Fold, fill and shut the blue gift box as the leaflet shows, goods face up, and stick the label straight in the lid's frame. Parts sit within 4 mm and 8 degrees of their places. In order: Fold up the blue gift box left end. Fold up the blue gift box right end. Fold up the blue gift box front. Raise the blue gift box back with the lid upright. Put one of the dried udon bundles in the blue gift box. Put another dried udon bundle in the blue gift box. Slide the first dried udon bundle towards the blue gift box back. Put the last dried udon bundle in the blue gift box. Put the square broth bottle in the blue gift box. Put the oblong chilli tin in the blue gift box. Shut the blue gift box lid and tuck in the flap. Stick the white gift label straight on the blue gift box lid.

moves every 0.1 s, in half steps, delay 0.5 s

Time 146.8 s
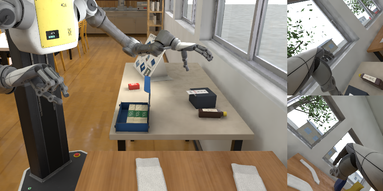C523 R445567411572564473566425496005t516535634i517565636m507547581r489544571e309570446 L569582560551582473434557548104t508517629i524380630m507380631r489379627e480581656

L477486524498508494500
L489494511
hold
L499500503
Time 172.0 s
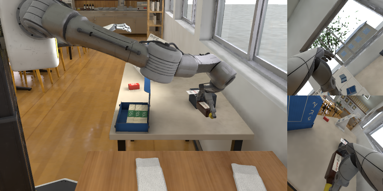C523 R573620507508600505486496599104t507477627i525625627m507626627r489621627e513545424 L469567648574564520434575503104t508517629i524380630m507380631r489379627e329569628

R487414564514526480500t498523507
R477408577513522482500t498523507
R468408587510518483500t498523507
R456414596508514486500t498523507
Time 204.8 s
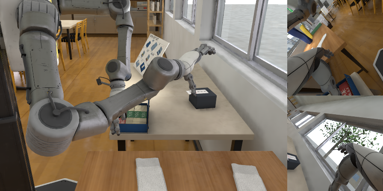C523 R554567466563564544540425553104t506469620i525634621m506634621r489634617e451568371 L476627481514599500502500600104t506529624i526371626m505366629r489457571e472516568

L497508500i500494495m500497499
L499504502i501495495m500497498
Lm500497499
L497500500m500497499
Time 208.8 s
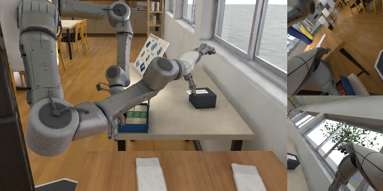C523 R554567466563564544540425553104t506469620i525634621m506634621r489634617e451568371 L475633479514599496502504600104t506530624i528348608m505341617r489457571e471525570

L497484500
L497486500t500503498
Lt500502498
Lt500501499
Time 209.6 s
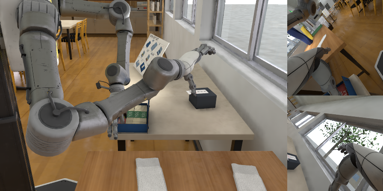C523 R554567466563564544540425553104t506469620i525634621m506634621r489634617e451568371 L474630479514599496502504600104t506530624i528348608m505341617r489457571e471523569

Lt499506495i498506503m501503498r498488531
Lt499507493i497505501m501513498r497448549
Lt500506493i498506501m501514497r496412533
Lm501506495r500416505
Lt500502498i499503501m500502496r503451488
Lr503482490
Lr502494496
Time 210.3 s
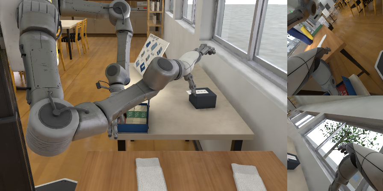C523 R554567466563564544540425553104t506469620i525634621m506634621r489634617e451568371 L474630479514599496502504600104t506533621i527351611m505344617r489456582e471522570

L501502496r501497498
L502508487
L501512481
L502514484
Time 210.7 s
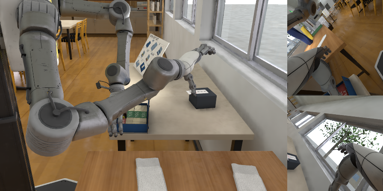C523 R554567466563564544540425553104t506469620i525634621m506634621r489634617e451568371 L474630479514599496502504600104t506539615i525357612m506356613r487363612e471522570

L500514490
L500512497
L499506502
L499502502
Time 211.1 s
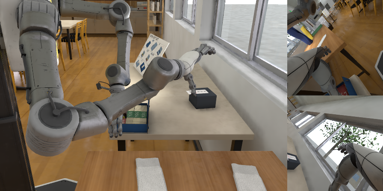C523 R554567466563564544540425553104t506469620i525634621m506634621r489634617e451568371 L475631478513599496502504600104t506539615i525358612m506357612r489357609e471524568

hold
L497500500
hold
hold
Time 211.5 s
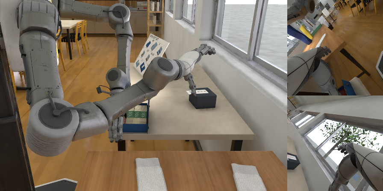C523 R554567466563564544540425553104t506469620i525634621m506634621r489634617e451568371 L476635475513599496502504600104t506539615i525358612m506357612r489357609e471527566

hold
L496500502
L495500504
L495500504
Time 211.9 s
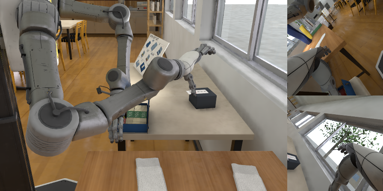C523 R554567466563564544540425553104t506469620i525634621m506634621r489634617e451568371 L476635476514599497502503600104t506539615i525358612m506357612r489357609e471527566

L495500504
L495500504
L495500504
hold
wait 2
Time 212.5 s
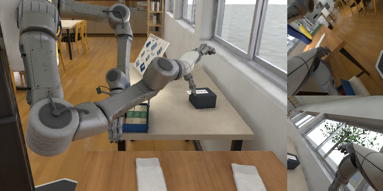C523 R554567466563564544540425553104t506469620i525634621m506634621r489634617e451568371 L475635476514599497502503600104t506539615i525358612m506357612r489357609e471527566

Lt500500499
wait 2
L497502500
L496504502
hold
L495502504
L494502505
L494502505
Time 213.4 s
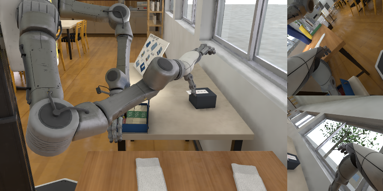C523 R554567466563564544540425553104t506469620i525634621m506634621r489634617e451568371 L475635476514599497502503600104t506539615i525358612m506357612r489357609e471527566

hold
L495502504
hold
hold
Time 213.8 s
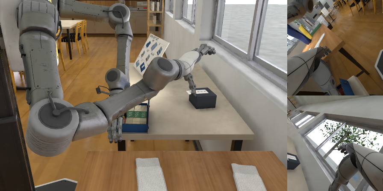C523 R554567466563564544540425553104t506469620i525634621m506634621r489634617e451568371 L475635477514599497503502600104t506539614i525358612m506357612r489357609e471527566

hold
L499490502
L504480505497500498500t500501499
L516484512496500495500t500501499
L529492518499500492500t500501499
L535498523500498490500
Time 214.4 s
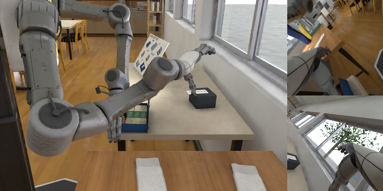C523 R554567466563564544540425553104t506469620i525634621m506634621r489634617e451568371 L474635477514599497503502600104t506539614i525358612m506357612r489357609e471526566

L535500523500498490500
L524506515500500493500
L511512508
L500514503498500499500
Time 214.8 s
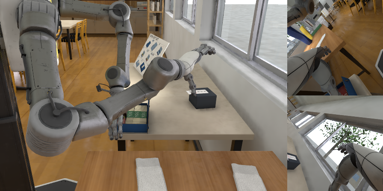C523 R554567466563564544540425553104t506469620i525634621m506634621r489634617e451568371 L476633478516599496503503600104t506539615i525358612m506357612r489357609e471525568

L499512502
L497506500
L497504498
hold
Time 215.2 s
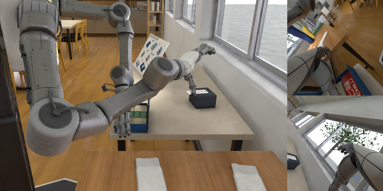C523 R554567466563564544540425553104t506469620i525634621m506634621r489634617e451568371 L484633482522598497502503600104t506539615i525358612m506357612r489357609e470526572

L497502498
L496502495
hold
L496498495
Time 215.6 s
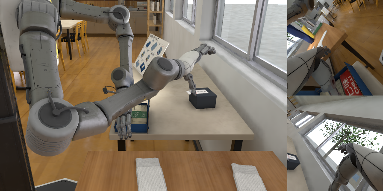C523 R554567466563564544540425553104t506469620i525634621m506634621r489634617e451568371 L484636483522597497503503600104t506540614i525358612m506357612r489357609e470529573

L497494498
L497486498
L496478499
L497482500
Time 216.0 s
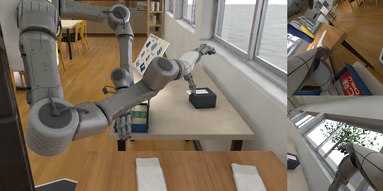C523 R554567466563564544540425553104t506469620i525634621m506634621r489634617e451568371 L484636482522597497502502600104t506540614i525358612m506357612r489357609e470528571

L497490500
L497496500
hold
hold
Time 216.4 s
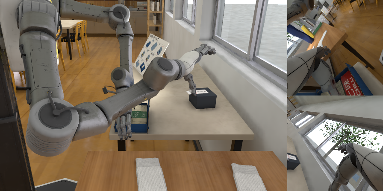C523 R554567466563564544540425553104t506469620i525634621m506634621r489634617e451568371 L484635482522597497502503600104t506539615i525358612m506357612r489357609e470528572

L486498527
L472496554
L465496563e492488546
L467496560e490490545
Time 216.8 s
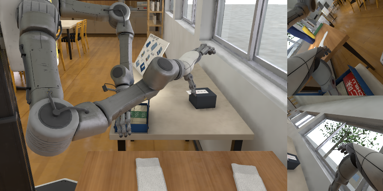C523 R554567466563564544540425553104t506469620i525634621m506634621r489634617e451568371 L484632482522597496502504600104t506539615i525358612m506357612r489357609e470526572

L474500550
L480506539
L487512522
L494514508
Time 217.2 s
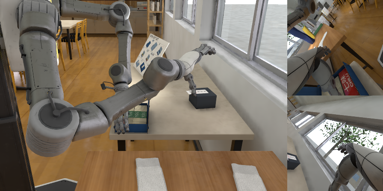C523 R554567466563564544540425553104t506469620i525634621m506634621r489634617e451568371 L481632489522597496502504600104t506539615i525358612m506357612r489357608e469525578

L497512500
hold
hold
L497502498
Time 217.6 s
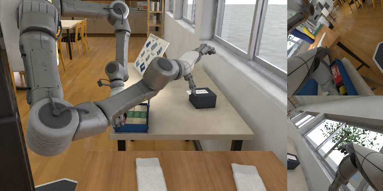C523 R554567466563564544540425553104t506469620i525634621m506634621r489634617e451568371 L476633499522597496502504600104t506539615i525358612m506357612r489357608e467524587

L498502496
hold
L497498498
L497492498
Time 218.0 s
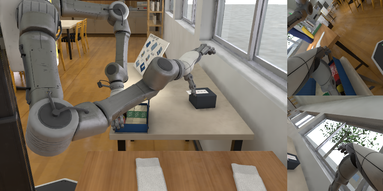C523 R554567466563564544540425553104t506469620i525634621m506634621r489634617e451568371 L476635499522597497503503600104t506540614i525358612m506357612r489357608e467525587

L497480498
L498472499
L497476500
L497488500
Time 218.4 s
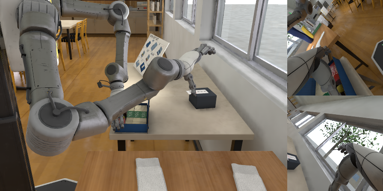C523 R554567466563564544540425553104t506469620i525634621m506634621r489634617e451568371 L476635499522597497502502600104t506540614i525358612m506357612r489357608e467525586

hold
hold
hold
L498508503
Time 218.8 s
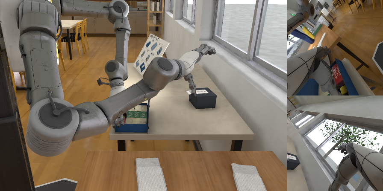C523 R554567466563564544540425553104t506469620i525634621m506634621r489634617e451568371 L476631498522597496503503600104t506539615i525358612m506357612r489357608e467522586

L498518506
L498520506
L498514503
L497512500
L497510500
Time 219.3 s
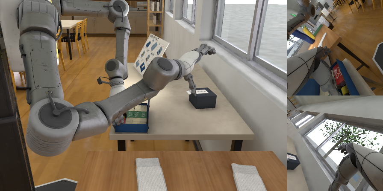C523 R554567466563564544540425553104t506469620i525634621m506634621r489634617e451568371 L476630498522597496502504600104t506539615i525358612m506357612r489357608e467521587

hold
L497506500
hold
hold
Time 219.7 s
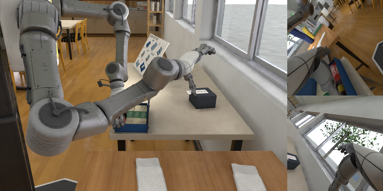C523 R554567466563564544540425553104t506469620i525634621m506634621r489634617e451568371 L476634499522597496503504600104t506539615i525358612m506357612r489357608e466525588

hold
hold
L497504498
hold
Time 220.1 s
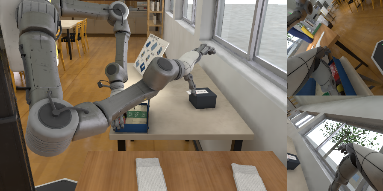C523 R554567466563564544540425553104t506469620i525634621m506634621r489634617e451568371 L476635499522597497502502600104t506540614i525358612m506357612r489357608e467525586

L495504497
L496504495
hold
L496502495t500499501
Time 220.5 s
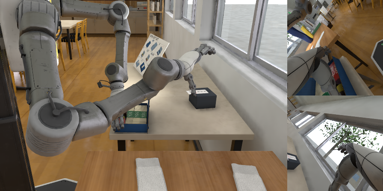C523 R554567466563564544540425553104t506469620i525634621m506634621r489634617e451568371 L476635499523597498502502600104t506540614i525358612m506357612r489357608e467524586

hold
hold
hold
hold
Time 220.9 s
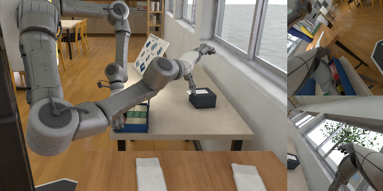C523 R554567466563564544540425553104t506469620i525634621m506634621r489634617e451568371 L476635499523597498503501600104t506540614i525358612m506357612r489357608e468524585

L497498498
L497494498
L497488498
L500482497
L508486481
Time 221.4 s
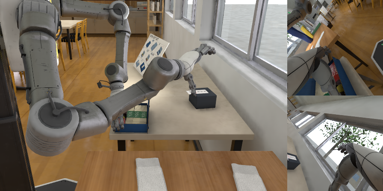C523 R554567466563564544540425553104t506469620i525634621m506634621r489634617e451568371 L476635498523597498502501600104t506540614i525358612m506357612r489357608e468524584

L517492463
L523498450
L525502447
L524504448
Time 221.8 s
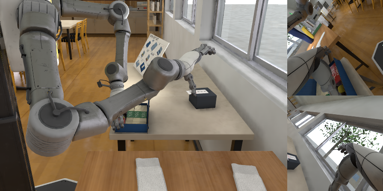C523 R554567466563564544540425553104t506469620i525634621m506634621r489634617e451568371 L476633498522597497503503600104t506539615i525358612m506357612r489357608e467524586

L520504455
L511508474
L503512490
L498514499
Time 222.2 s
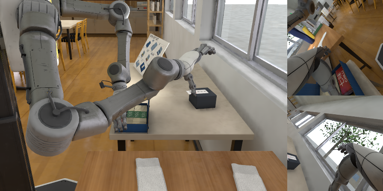C523 R554567466563564544540425553104t506469620i525634621m506634621r489634617e451568371 L480632489522598496503503600104t506539615i525358612m506357612r489357608e469524580

L496514502
Lt500500499
L497506500t500499500
Lt500499500
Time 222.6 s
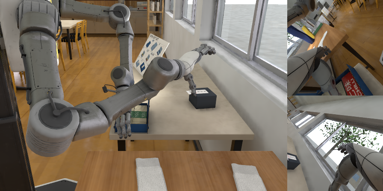C523 R554567466563564544540425553104t506469620i525634621m506634621r489634617e451568371 L484634481522598496503503600104t506539615i525358612m506357612r489357608e470527572

L498504499t500500501
L497504498
L498504496
L496504495
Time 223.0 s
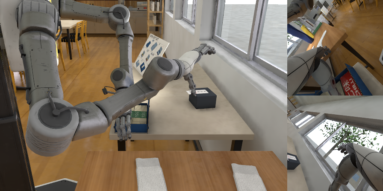C523 R554567466563564544540425553104t506469620i525634621m506634621r489634617e451568371 L484636481522597497503502600104t506540614i525358612m506357612r489357608e470528571

hold
L496502495
hold
hold
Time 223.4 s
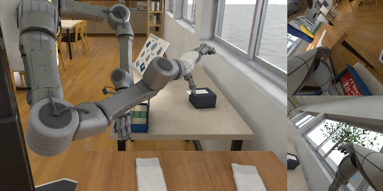C523 R554567466563564544540425553104t506469620i525634621m506634621r489634617e451568371 L484636481523597498502501600104t506540614i525358612m506357612r489357608e470528569

Lt500499501
hold
hold
L497506498
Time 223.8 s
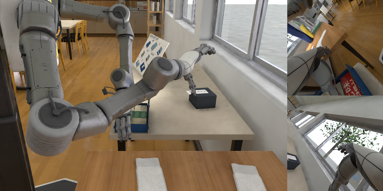C523 R554567466563564544540425553104t506469620i525634621m506634621r489634617e451568371 L484636481523597498502501600104t506540614i525358612m506357612r489357608e470527569

L497508498
L497508498
L497510498
L496508495
L496508495
L496508495
L496506492
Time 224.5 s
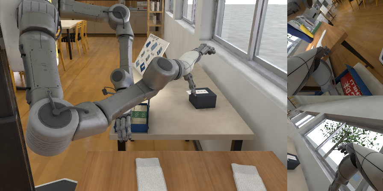C523 R554567466563564544540425553104t506469620i525634621m506634621r489634617e451568371 L484636480523597499502501600104t506540614i525358612m506357612r489357608e471527568

hold
L496506492
Lt500498502
hold
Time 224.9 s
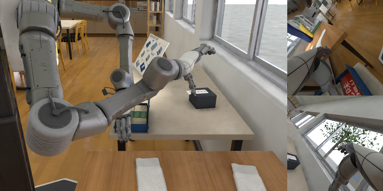C523 R554567466563564544540425553104t506469620i525634621m506634621r489634617e451568371 L484637480523597500502500600104t506540614i525358612m506357612r489357608e471527567

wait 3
L496506492
hold
L496508492
L496508492
L494506491
Lt500497503
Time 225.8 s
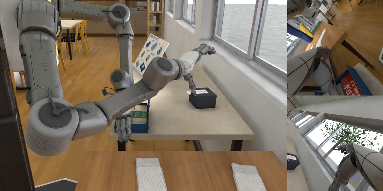C523 R554567466563564544540425553104t506469620i525634621m506634621r489634617e451568371 L484637480523597500502500600104t506540614i525358612m506357612r489357608e471527566

hold
hold
hold
hold
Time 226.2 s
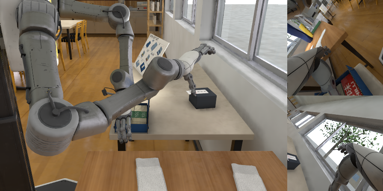C523 R554567466563564544540425553104t506469620i525634621m506634621r489634617e451568371 L485637479523597500502500600104t506540614i525358612m506357612r489357608e471527565

hold
L495504494
L495500494
L496496495t500497503
L497490498
L496478499t500497503
L496464499
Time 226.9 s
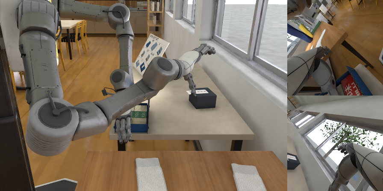C523 R554567466563564544540425553104t506469620i525634621m506634621r489634617e451568371 L484637479523597500502500600104t506540614i525358612m506357612r489357608e471527565

L497450500t500501499
L497444500t500502498
L497460500
L497482500
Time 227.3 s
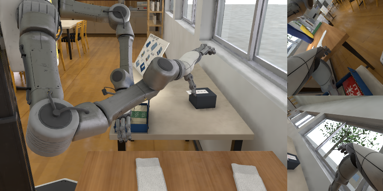C523 R554567466563564544540425553104t506469620i525634621m506634621r489634617e451568371 L484635478522597498502502600104t506538616i525358612m506357612r489357608e471527567

Lt500501499
hold
hold
hold
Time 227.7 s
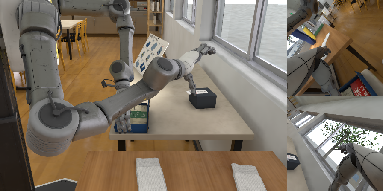C523 R554567466563564544540425553104t506469620i525634621m506634621r489634617e451568371 L484625478522597496502504600104t506538616i525358612m506357612r489357608e471519569

Lt500498502i499504504m500508504r500501501
Lt501490509i496512513m499539510r498525511
Lt502481514i493520517m499576495r498571506
Lt502475515i493525517m500581469r499591474
Lt502481510i496520511m501553463r502568456
Lt501489505m501520475r502528460
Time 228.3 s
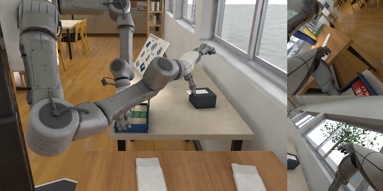C523 R554567466563564544540425553104t506469620i525634621m506634621r489634617e451568371 L484624478522597496503504600104t506539615i525358612m506357612r489357609e471517569

Lm501504491
Lm501502494r501501493
hold
Ri500499501m500499500
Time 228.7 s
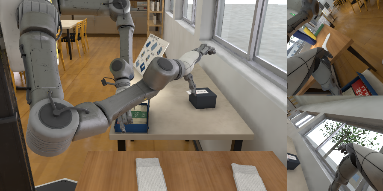C523 R554567466563564544540425553104t506469620i525634621m506634621r489634617e451568371 L484624478522597496502504600090t508517630i517380631m505442599r487443602e471517569

Rt500504503i497495504m499482504r500493503
Rt501510508i494488510m499445499r498458507
Rt502517511i493486510m500424474r499421485
Rt502516509i495483509m501437459r500423456
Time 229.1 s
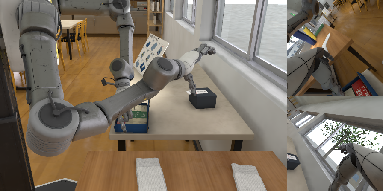C523 R554567466563564544540425553104t506469620i525634621m506634621r489634617e451568371 L484624478522597496502504600074t509510633i517388634m507453582r489456573e471517569

Rt501512505i497488505m502470466r502455454
Rr502488472
Rm500498493
Rr500500494
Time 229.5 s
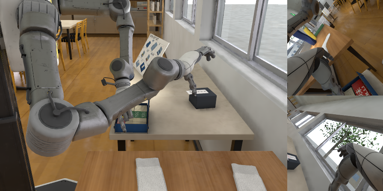C523 R554567466563564544540425553104t507475626i520627627m505594624r487606624e451568371 L484624478522597496503504600073t509510633i517388634m507453580r489456572e471517569

Rt500502501i500496501 Lt501497501i500504501
R494490501508500503500t501507501i500492501 L498486503491498496500t501493501i500508501e497510522
R493482500517502507500t502511501i500490501 L494468508477494491500t502490501i500511501e487534567
R486490502524504512500t502512500i500490500 L490456517463490486500t502489500i500511500e470570611
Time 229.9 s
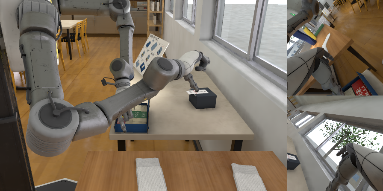C523 R554567466563564544540425553074t509490633i516612634m507548584r489544576e451568371 L484624478522597496503504600073t509510633i517388634m507453580r489456572e471517569

R478508507530504516500t502508500i500495500 L488452524454486485500t502490500i500510500e445612640
R471532509532504520500t501503500i500496500 L489452526448478483500t502490500i500510500e417646642
R464552509531504522500t500502500 L489454529444472482500t502490500i500510500e388668627
R460566508527504524500t500508500i500492500m500500498r500500499 L495456528447464485500t502489500i500511500e380662594
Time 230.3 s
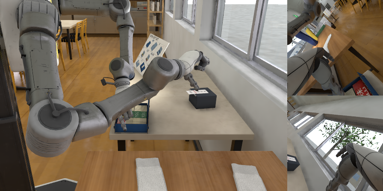C523 R554566466562563547541424550065t509495634i516605635m506547581r489544571e451568371 L484622478525597491501508600065t509505634i517395635m507453580r489456572e471518571

R459574510523504526500t500501500i500499500m500500499r501500500 L500458527452458488500t502490500i500505500e388640558
R458576512515500528500 L508454523457450494500t500497500i499505500
R455574512506496529500 L519452521464446502500t500499500
R451568510498494530500 L531450522475442512500t500499500e475548483
